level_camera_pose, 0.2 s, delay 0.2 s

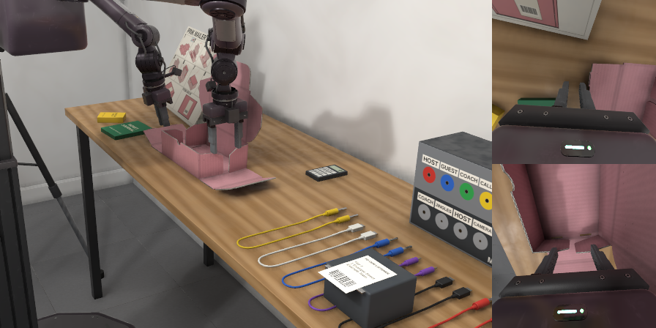R -47 564 1552, 2 100 1, 84 -2 54, 65. L -256 613 1903, 18 98 11, 53 0 -85, 20. Base. Camera 1446, 0 37 93, 100 -1 0
R488641638502600501584498554065 L436653726518598511553500415020 B500500500

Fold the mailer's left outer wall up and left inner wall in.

R489644638500600500584499554066 L437654725517598511553500415020
